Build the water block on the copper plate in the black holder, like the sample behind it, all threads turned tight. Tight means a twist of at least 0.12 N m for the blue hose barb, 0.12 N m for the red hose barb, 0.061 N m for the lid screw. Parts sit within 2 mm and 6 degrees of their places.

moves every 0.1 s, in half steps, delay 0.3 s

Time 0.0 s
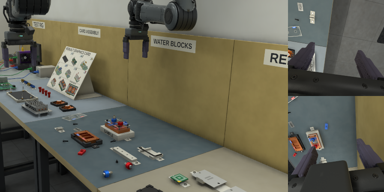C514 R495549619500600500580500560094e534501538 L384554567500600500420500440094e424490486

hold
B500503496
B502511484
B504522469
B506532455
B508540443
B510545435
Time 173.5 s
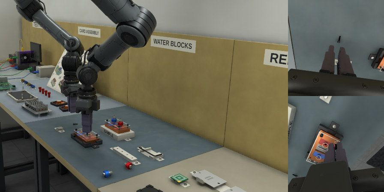C514 R453610541500600499477499403007e497509490 L426609600500600500557500418012e373498634

R500512500
R500510500
R500510500
R500512500
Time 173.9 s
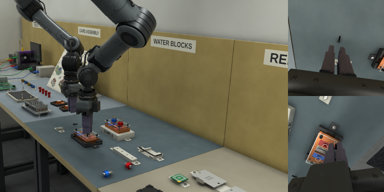C514 R453611541500600499477499403007e497509490 L426609600500600500557500418012e373498634

R500512500
R500512500
R500510500
R500510500
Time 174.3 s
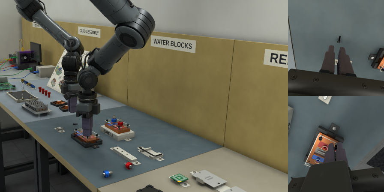C514 R453614541500600499477499403007e496510490 L426609600500600500557500418012e373498634

hold
R500500500
hold
hold
hold
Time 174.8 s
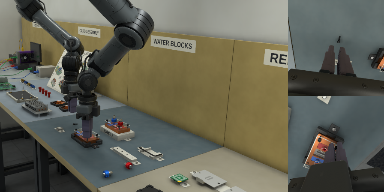C514 R453615541499600499477499403007e496510490 L426609600500600500557500418012e373498634

hold
hold
R500502500500548500500
R498504499500598500500
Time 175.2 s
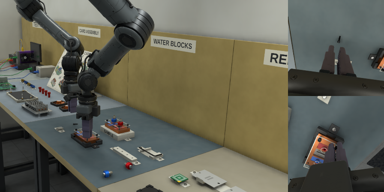C514 R453615541500600500477499403007e496510490 L426609600500600500557500418012e373498634

R498504499500616500500
R501504498498618499500
R501504498498618499500
R503504500500618500500e463538460
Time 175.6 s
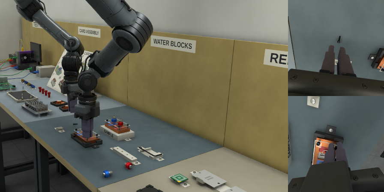C514 R453615541499600500436500423007e493515484 L426609600500600500557499418012e373498634

R502504501500618500500
R500504503498620499500
R502504501498620499500
R502504501498618499500e447532464
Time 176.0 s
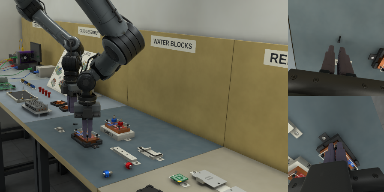C514 R453615541499600500400499501007e486523476 L426610600500600499557500418012e373499634

R503504500500618500500
R503504500500620497500
R503504500498620499500
R503504500498618499500
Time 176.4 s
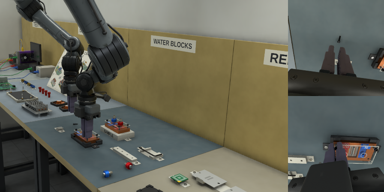C514 R452615541499600500438500578007e475530469 L426609600500600500557500418012e373498634

R503504500498618499500
R503504500498620499500
R504504498498620499500
R503504497498618499500
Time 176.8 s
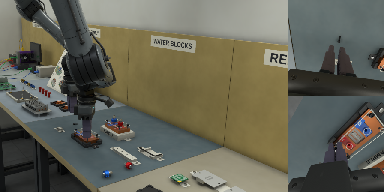C514 R452615541500600500521500598007e461535462 L426610600500600499557500418012e373498634

R503504497500618500500
R503504497500620500500
R503504497497620500500
R503504497497618500500
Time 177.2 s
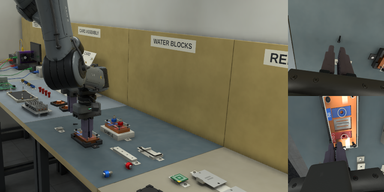C514 R453615541500600500589500545007e448537457 L426609600500600500557500418012e373498634

R503504497500618500500
R503504497500616500500
R501502496498604499500
R500502497498584499500
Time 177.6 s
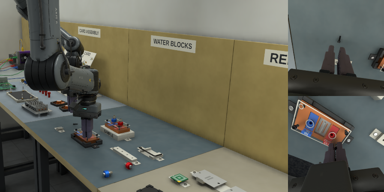C514 R453615541500600500591500459007e440537455 L426609600500600500557500418012e373498634

R500502497499562502500
R500502497499542502510
R500502497500522500509
hold
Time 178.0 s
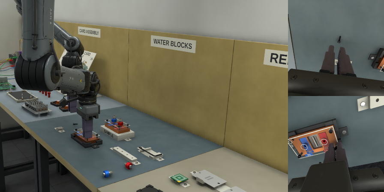C514 R453615541500600500543500410007e435537455 L426609600500600500557500418012e373498634

hold
hold
hold
R500498503500492500500
